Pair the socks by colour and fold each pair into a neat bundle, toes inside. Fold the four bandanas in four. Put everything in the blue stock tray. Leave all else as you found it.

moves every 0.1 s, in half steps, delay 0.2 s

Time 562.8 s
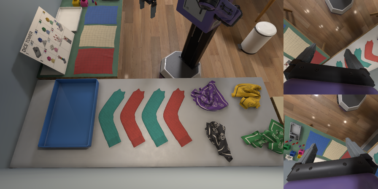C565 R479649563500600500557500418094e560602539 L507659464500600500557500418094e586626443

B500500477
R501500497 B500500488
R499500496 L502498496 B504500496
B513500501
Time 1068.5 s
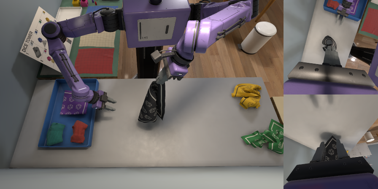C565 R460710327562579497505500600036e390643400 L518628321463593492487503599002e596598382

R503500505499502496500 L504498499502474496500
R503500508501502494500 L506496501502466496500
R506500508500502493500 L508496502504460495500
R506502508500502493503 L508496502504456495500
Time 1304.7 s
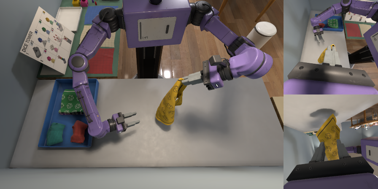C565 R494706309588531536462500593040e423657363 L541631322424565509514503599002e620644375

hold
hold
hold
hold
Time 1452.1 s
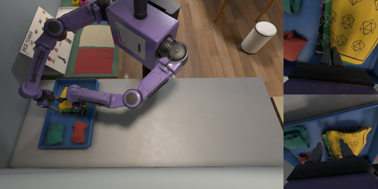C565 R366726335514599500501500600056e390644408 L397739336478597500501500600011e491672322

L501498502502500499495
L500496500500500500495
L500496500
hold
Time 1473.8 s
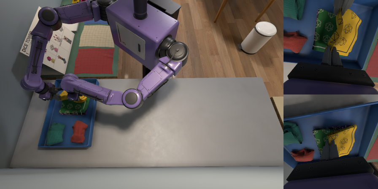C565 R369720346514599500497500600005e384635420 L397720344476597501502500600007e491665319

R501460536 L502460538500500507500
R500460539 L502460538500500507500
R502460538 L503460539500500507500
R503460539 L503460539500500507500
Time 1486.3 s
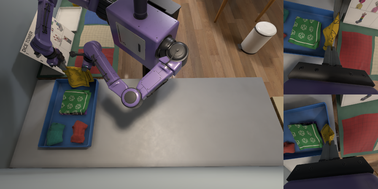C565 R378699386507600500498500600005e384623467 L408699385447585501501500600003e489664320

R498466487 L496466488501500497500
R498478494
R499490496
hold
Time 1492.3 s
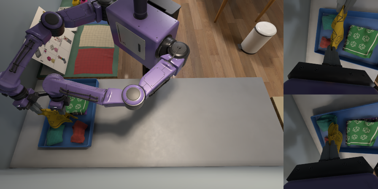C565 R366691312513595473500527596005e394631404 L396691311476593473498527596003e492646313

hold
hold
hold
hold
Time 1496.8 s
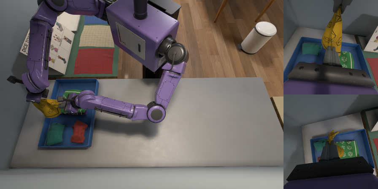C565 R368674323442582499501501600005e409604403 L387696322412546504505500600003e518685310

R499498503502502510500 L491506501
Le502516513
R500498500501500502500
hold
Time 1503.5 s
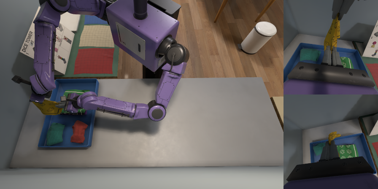C565 R369674324436577501501500600005e412603402 L386694323407537505505500600007e519689313

hold
hold
hold
hold
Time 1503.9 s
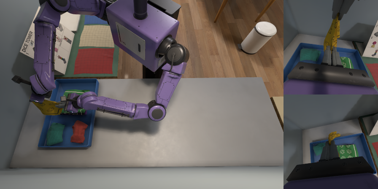C565 R369674324436577501501500600005e412603402 L386694323407537505505500600007e519689313

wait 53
R499500498499500496500 L503496498498500494500
R497502495499502488500 L505494494498500487500
R496504491501502480500 L510490490498500480500
R495508489501502473500 L514488488499500474500
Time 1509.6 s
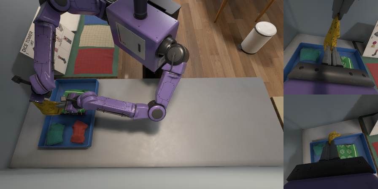C565 R368674323437578501502500600005e411603402 L386693323408539504505500600007e518687312

R495510486500502468500 L516488484499500467500
R494512485498502465500 L516488484499500464500
R496514483497502463500 L516490484498500462500
R496518483497500463500 L516494484497500463500
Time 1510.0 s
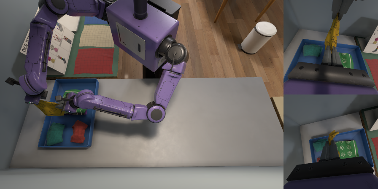C565 R368675321451587502503500600005e408608401 L388691320416554504505500600007e516679308

R499522484492498464500 L514498485492498464500
R499526484488498465500 L514500485488496465500
R499528484483498465500 L513498484485494464500
R499528484480498468500 L513498484483492465500
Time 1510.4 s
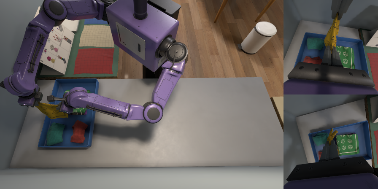C565 R367679318470595498503502600005e404615400 L390691318428570501504503600007e511670305

R499530484480498468500 L512498482482492466500
R499530484480496468500 L512500482480492468500
R500530483480496468500 L509500482480492468500
R502530482480496468500 L508500480480492468500
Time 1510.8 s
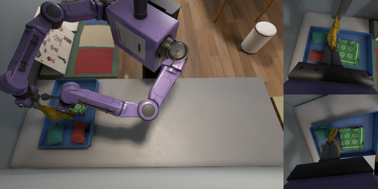C565 R367683316488599488503513599005e399620402 L392691315443581491501512599007e505660305

R502530482479498470500 L506500481481492469500
R502528482479498473500 L506500481481492472500
R501524484481498476500 L506500484484494477500
R501518487485498481500 L504500488486496483500
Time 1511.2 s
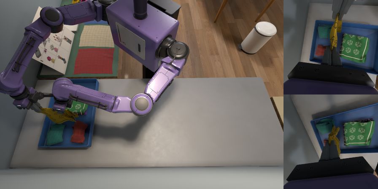C565 R367689313505597477504523597005e396627403 L393691312458589479500523597007e498652308

hold
hold
L502500499
hold
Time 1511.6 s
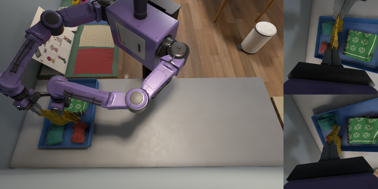C565 R367691311514595471505529596005e394630404 L394691310465590473500528596007e495649310

hold
hold
hold
hold
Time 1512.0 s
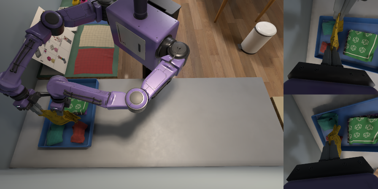C565 R368691311513595471505529596005e394630404 L394691310465590473500529596007e495649310

hold
hold
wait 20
R501506502 L501506502e497512502
R501514504502500499500 L502514506502500499500
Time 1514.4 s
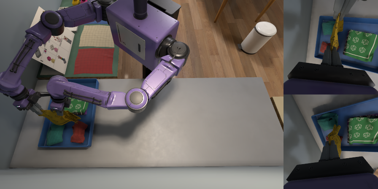C565 R368691311513595471505529596005e394630404 L394691310465590473500529596007e495649310

R501526509 L502526510
R499534513 L502534513
R500540517503500501500e486516515 L501540516503500501500
R500542522503500501500e484514519 L502542520504500499500
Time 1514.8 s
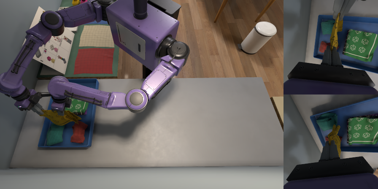C565 R368694312514595471505528596005e393631404 L394695311466590474500528596007e495651310

R502542523504500499500 L502542523
R501540526 L501540526
R501536526503500501500 L502538528503500501500
R501534529 L502534528
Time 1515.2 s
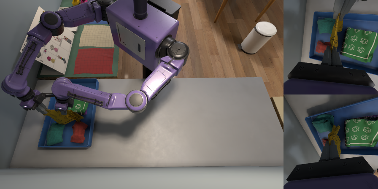C565 R368701316514595473505526596005e391633407 L394702315466591476500526597007e495655311

R503532532503500501500 L503532532
R502532535 L502532535502500499500
R502530538 L503530539
R501528540 L503530539502502499500
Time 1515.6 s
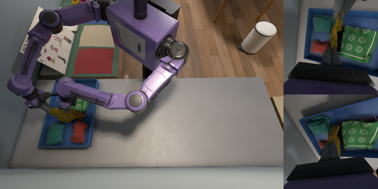C565 R368707321514596475505525597005e388633411 L394707320466591477500525597007e495658312

R502528542 L502528542
R502528542502500499500 L502528542
R502528542 L502526542501500502500
R501528540 L503528539
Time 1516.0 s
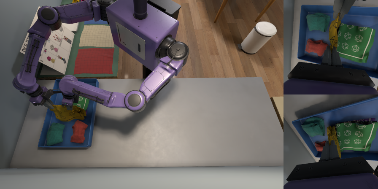C565 R368712327514596475505525597005e386633417 L395712326466591478501524597007e494660314

R501528540 L503528539
R502528538 L503528539
R502526538 L503528539
R503528539 L503528539
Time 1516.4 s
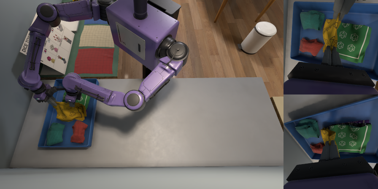C565 R369716334514596475505524597005e383633422 L395716333465591478501524597007e493663316

R503528539 L503528539
R501528540 L503528539
R501528540 L503528539
R501528540 L503528539
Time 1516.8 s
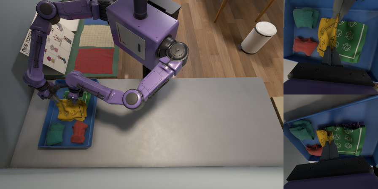C565 R369721340514596475505524597005e382633427 L395721339465591478501524597007e491665318

R503526539 L503528539
R502526538 L503526539
R500526539e491512533 L503526539
R502526538498500501500 L503526539498500501500
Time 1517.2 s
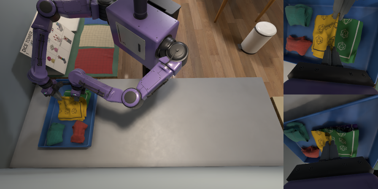C565 R369725346514596475505524597005e380633432 L396726345465591478501524597007e490668321

R502526538 L503526537
R502524535497500499500 L502524535
R502520530497500499500 L502520530498500501500
R502516523 L502516523
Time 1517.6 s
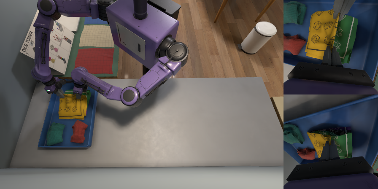C565 R370730353514596475505525597005e379635437 L396730351465591477501525597007e488670324

R500510514
hold
L501500502
hold
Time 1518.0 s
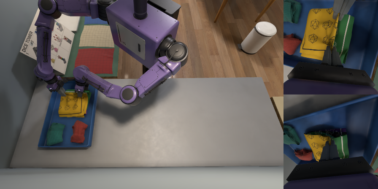C565 R370732356514595474505526596005e379636440 L396732354465591477501525597007e487671326

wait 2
R501500504 L502502503
R501502509 L503504508499500503500
R502506513 L505510514
R504510517 L504512519
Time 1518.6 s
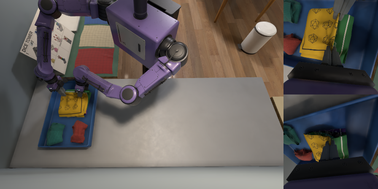C565 R370732356514596474505526597005e379636440 L396732355465590477500525597007e487671326

R505512521497500499500 L504516524498500501500e497516514
R504512524 L505518525
R504512524 L507518527498500501500
R503510522 L505516525
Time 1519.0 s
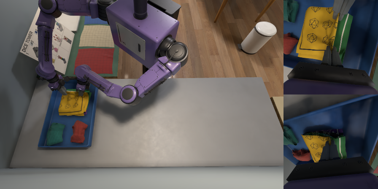C565 R370734359514595473505526596005e378636443 L397735358464590476500526597007e487673328

R504510519 L505512521498500501500
R501508516498500501500 L503510515
L502506510
hold
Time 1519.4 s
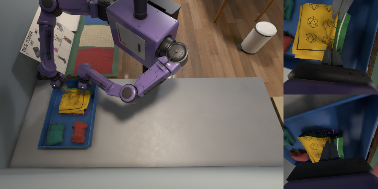C565 R371735362514595473505527596005e378636446 L397737362463590475500527596007e487674330

hold
hold
hold
L502500499
R501498502500502500510 L501500502500500500505
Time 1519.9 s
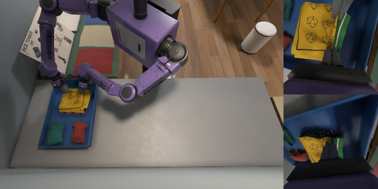C565 R371736363514595472505527596005e378637446 L397737363463589475500527596007e486675330

R501498504500502500504 L502500503
R502498506 L502498506
R501498509 L501498509
R501498509500498500513 L500496510501500502509
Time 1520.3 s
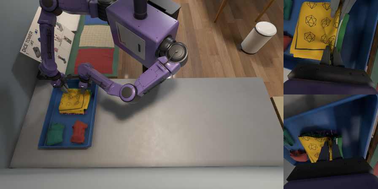C565 R371736364513595472505527596008e378636447 L397738363463589475500527596012e486675330

R500498510 L500496510
R500498510500500500519 L500496510500500500507
R501496509 L501498509
R500498507 L500498507
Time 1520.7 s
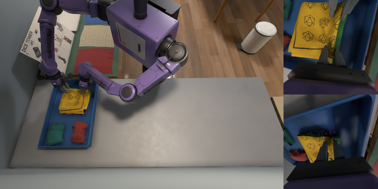C565 R371735365514595472505528596028e378636449 L397737365462589475500527596028e486675331

R501498504
hold
hold
hold
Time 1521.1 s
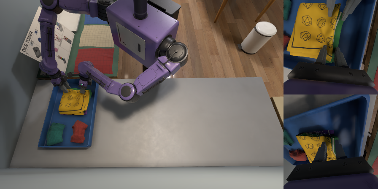C565 R371735366513595472505528596028e378636450 L397737365463589475500527596028e486674331

R501492509504498499500 L501492509504500502500
R501482516510498500500 L503482518511502505503
R502470523516498501500 L504468524515504507500
R503462525518500502500 L505458525519504506500
R501458519520500501500 L506448520518504505500
R500454510519498499500 L510444510518504502500
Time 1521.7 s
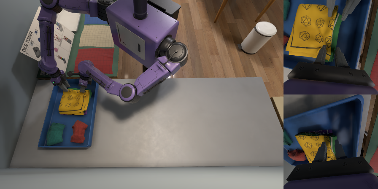C565 R371732369513596477504523597028e379633450 L398734368460590480501522598031e487674329

R497454502518498497500 L516440501516504501500
R495452496514498495500 L521442495514504500503
R493454490513498494500 L528440491512502499500
R491454487511496495500 L534442489510502498503
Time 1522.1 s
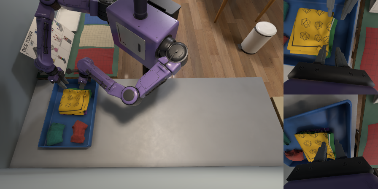C565 R371725370514598487504512599028e380628448 L399725370459590490502512599031e490672324

R490458482510496493500 L539444485509502499500
R490462478507498493500 L539448483e528486463
R488470476504498492500 L536458482e526490470
R491476480 L529466485502500499500
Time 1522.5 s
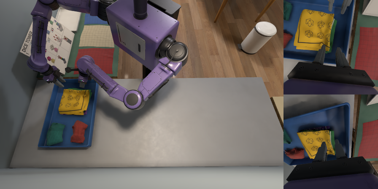C565 R369717368517598493502506600028e380626444 L405715368459591496504506600035e494669317

R494486485e499506488 L518480490
hold
R499498498499500498500
hold
